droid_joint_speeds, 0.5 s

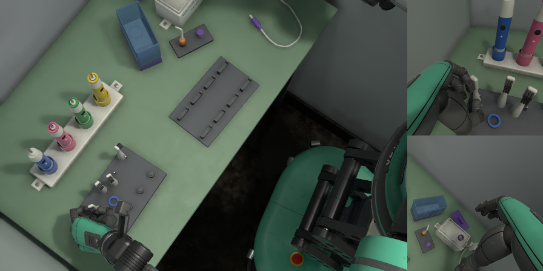R joints 66 27 -21 96 34 -109 22, 575 -223 354, 0 0 -100, 100 0 0, 96, tips 15 -12 123, 21 106 124, 4 106 125, -13 107 122, -28 104 102. L joints 27 42 -23 83 45 -43 49, 618 292 43, 24 -51 -83, -91 -42 -1, 2, tips 18 -33 107, 20 -56 109, 7 -44 70, -9 -40 62, -21 -39 56. Torso joints 284. Base. Camera 344 348 1309, 9 -24 -97, -91 -42 2

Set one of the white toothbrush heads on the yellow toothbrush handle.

[0.00, 0.00, 0.00, 0.00, 0.00, 0.00, 0.00, 0.00, 0.000, 0.000, 0.000, 0.000, 0.000, 0.000, 0.000, 0.000, 0.000, 0.000, 0.000, 0.000, 0.000, 0.000, 0.000, 0.19, -0.02, 0.06, 0.35, -0.29, -0.53, 0.47, 1.00, 0.000, 0.000, 0.000, 0.000, 0.000, 0.000, 0.000, 0.000, -0.009, -0.002, -0.002, -0.006, -0.001, -0.002, -0.004, 0.000, 0.000, 0.000, 0.000]
